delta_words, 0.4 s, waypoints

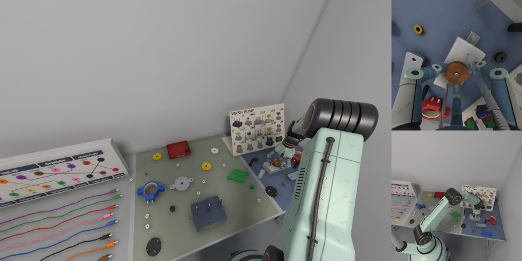R 486 647 479, -1 100 -1, -31 0 95, 49, tips 0 -31 147, 29 17 147, -28 16 147. Base. Camera 700, 0 64 77, 100 0 0

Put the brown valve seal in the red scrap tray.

R down 4 tipaway 0 close 20t500513497i487492496m513492496 B500500500
